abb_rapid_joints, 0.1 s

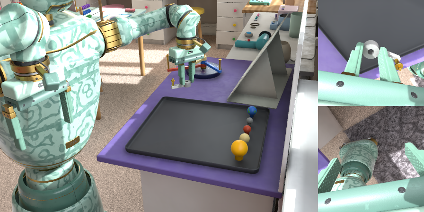R joints 141 59 -97 114 -108 128 -168, 450 -238 295, 0 0 -100, 0 -100 0, 110. L joints 121 82 -92 133 143 -123 70, 396 371 160, 1 -1 -100, -42 -91 1, 26. Torso joints 209. Base. Camera 1030 -595 671, -55 69 -47, 80 60 -5
T_ROB_R: MoveAbsJ [140.8,58.6,-97.0,114.1,-108.1,128.1,-168.0], vmax, fine, tool0;
T_ROB_R: g_MoveTo 110.0;
T_ROB_L: MoveAbsJ [121.0,81.8,-91.7,132.6,143.0,-123.2,69.7], vmax, fine, tool0;
T_ROB_L: g_MoveTo 26.5;
Set_torso [208.7];
Set_base [0.0,0.0,0.0];

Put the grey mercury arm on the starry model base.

T_ROB_R: MoveAbsJ [140.8,58.6,-97.0,114.2,-108.1,128.1,-167.9], vmax, fine, tool0;
T_ROB_L: MoveAbsJ [120.1,92.2,-89.3,131.8,145.2,-129.1,70.2], vmax, fine, tool0;
T_ROB_L: g_MoveTo 17.2;
